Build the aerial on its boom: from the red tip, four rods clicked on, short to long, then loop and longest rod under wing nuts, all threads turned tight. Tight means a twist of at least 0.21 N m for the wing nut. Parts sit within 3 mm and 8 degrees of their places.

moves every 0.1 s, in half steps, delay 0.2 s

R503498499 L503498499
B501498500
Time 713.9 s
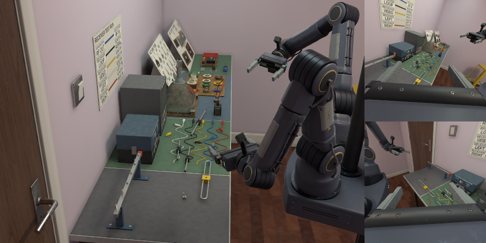C526 R584651665438528427423493563110e658587658 L538665544472512595594483529110e582585491

B503492501
B507483503
B511474504
B515466505
R501502504 L501500504 B518459506
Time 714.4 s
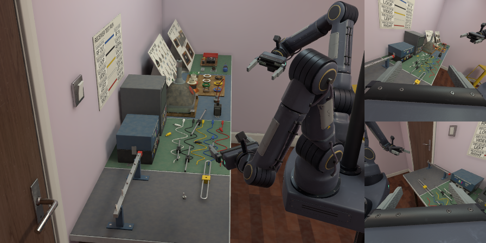C526 R584650671439528426422493562110e658587665 L539665549472511595594483530110e583585497

B521451508
B523446508
B525442509
B527437510
B529434510
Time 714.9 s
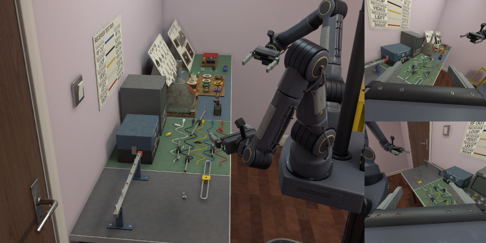C526 R582651697440528425421493560110e656587693 L540665574469511594593483532110e585585523

B530431510
B529433510
B529434511
B529435510
B528437509
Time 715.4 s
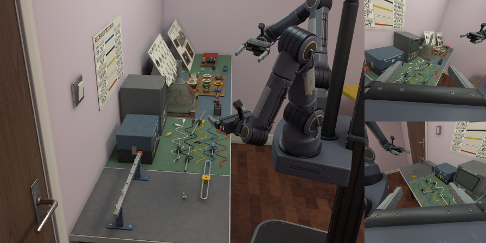C526 R578651732443528423418493557110e652587731 L541665608466512593592483536110e588585558

B525441509
B522448508
B520454507
B518459506
B514467505
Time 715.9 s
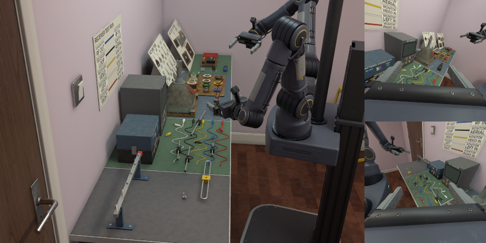C526 R574651760446528421417493555110e649587757 L541665635463512592591484538110e589585583

B510476504
B507484503
hold
hold
hold
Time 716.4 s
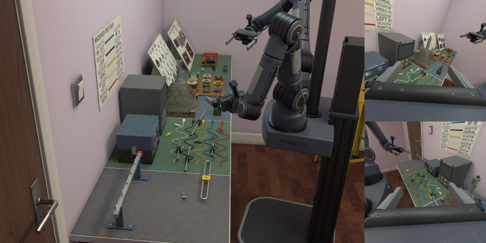C526 R572651774447528420416493554110e646587775 L540665648462512592590483540110e589585600

hold
hold
L502506501496502499500
R503498499 L502516501490506499500
L500532506482510498500
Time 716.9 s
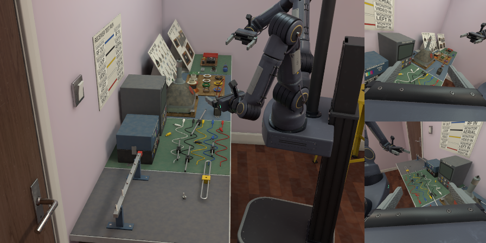C526 R572651773447528420416493554110e646587775 L540666648462512592590483540110e589585600

L500546513476514496495
L499560515470516495500
L498568514468516496474
L496578513467518498500
L494584511466518500460
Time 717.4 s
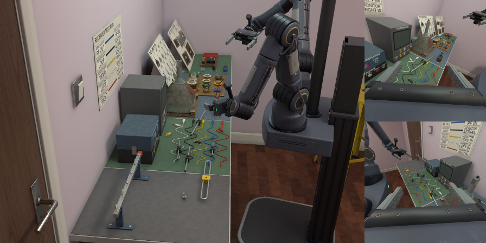C526 R572651773447528420416493554110e646587775 L539679651474533591594488531103e585587599

L495590509466520500470
L496590507468522500467
L495584503470524501500
L493580502470524503493
L493574502472526503500
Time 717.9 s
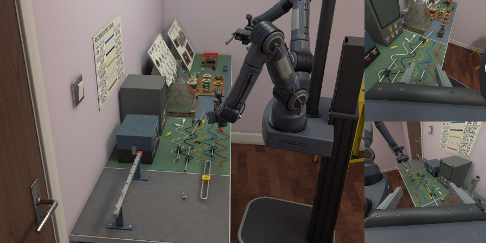C526 R572651773447528420416493554110e646587775 L538701653490557581599495515041e571594598

L495570503472526503500
L498572506475524505500
L499572510479522506500
L499562508486514504500
L500544506491508501500
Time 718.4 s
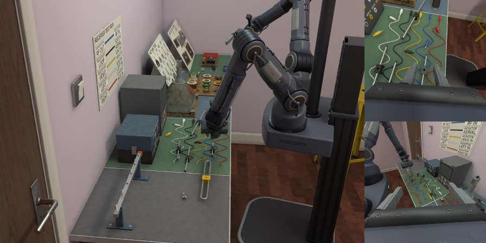C526 R572651773447528420416493554110e646587775 L536720655504574567600500494038e556603602

L503522503
hold
hold
hold
hold
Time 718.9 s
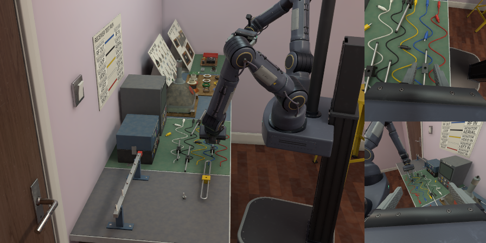C526 R572651773447528420416493554110e646587775 L536726656506577564600500490038e552607603

hold
hold
L503498499
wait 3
L503512505
L503526509500502500492
L503534511
L503532509
L503526505
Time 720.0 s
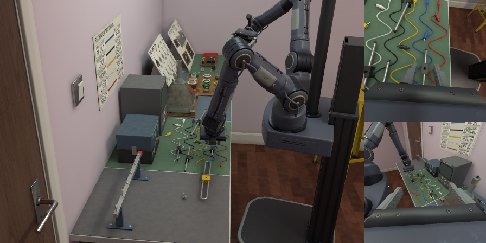C526 R572651773447528420416493554110e646587775 L537730657507577564599500489038e549611602

L502516501
L502508501
hold
hold
hold
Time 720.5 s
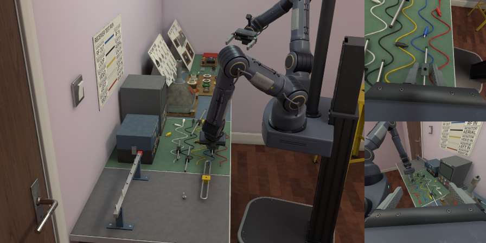C526 R572651773447528420416493554110e646587775 L537735658507577564599500489030e546615601

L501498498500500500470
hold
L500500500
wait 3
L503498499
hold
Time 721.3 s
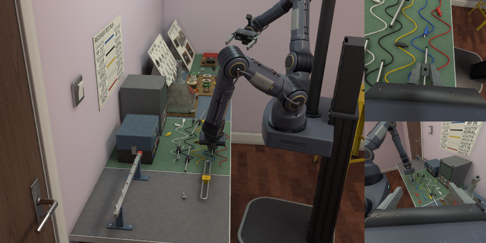C526 R572651773447528420416493554110e646587775 L537735658507577564599500489017e546615601

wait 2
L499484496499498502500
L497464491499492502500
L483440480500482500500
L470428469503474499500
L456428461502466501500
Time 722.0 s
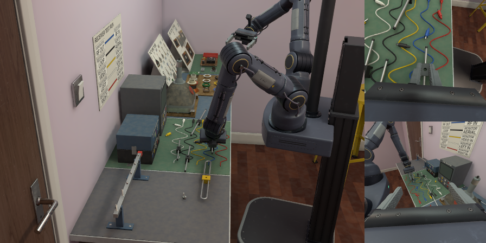C526 R572651773447528420416493554110e646587775 L535728656503577564600500495017e551609601

L449442456502462501500
L442452452502460501500
L437460448502460501500
L434462445502460501500
L432462442502460501500
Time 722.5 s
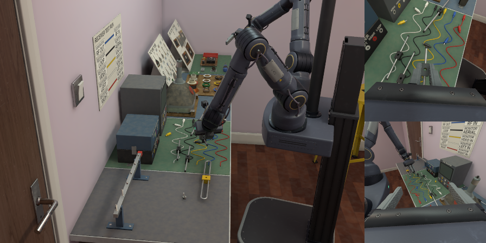C526 R572651773447528420416493554110e646587775 L521714645482576562596500528017e563598601

L428460437499460502500
L427460432499460502500
L426462436500462500500
L422462435500460500500
L423466439499460502500
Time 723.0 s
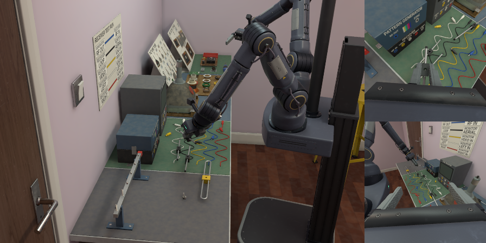C526 R572651773447528420416493554110e646587775 L503704629461576553580500560017e568594601

L424472444499460502500
L421478451500460500500
L423484458498460499500
L425490465498460499500
L425496472498460499500
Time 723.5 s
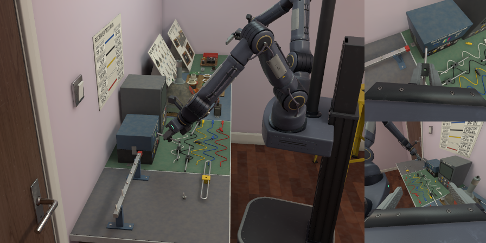C526 R572651773447528420416493554110e646587775 L482698615446576536555500584017e565594604

L423506477498460499500
L426518482498460499500
L431534486500462500500
L440546489499466502500
L458548493499476502500
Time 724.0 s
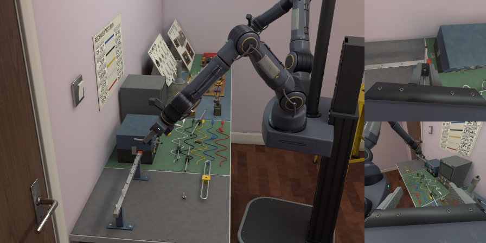C526 R572651773447528420416493554110e646587775 L463701610438577515523500597017e554600612

L478540497498486499500
L492522498
L499508502
hold
hold
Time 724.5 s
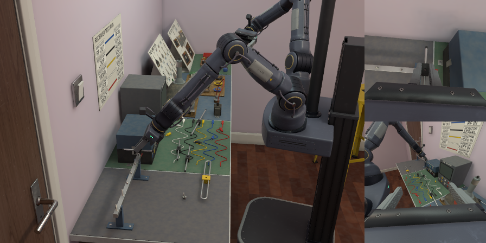C526 R572651773447528420416493554110e646587775 L456709609437577506511501599017e547607615

hold
L502502501502500501500
L502506501
L502510501501500503500
L502510501
L504510501
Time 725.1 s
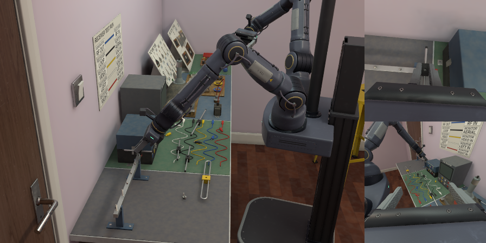C526 R572651773447528420416493554110e646587775 L456711609436577507511500599017e547608613

L502510501
L502510501
L503510499
L502508501
L502508501
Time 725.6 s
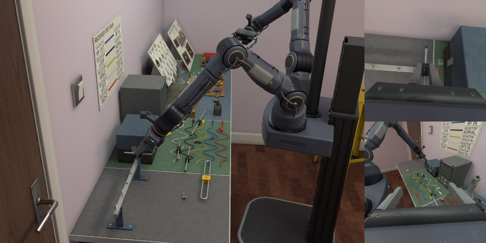C526 R572651773447528420416493554110e646587775 L456714609436576507511500599017e546610610

L502512501
L502516501
L503520499
L503526499
L502528501
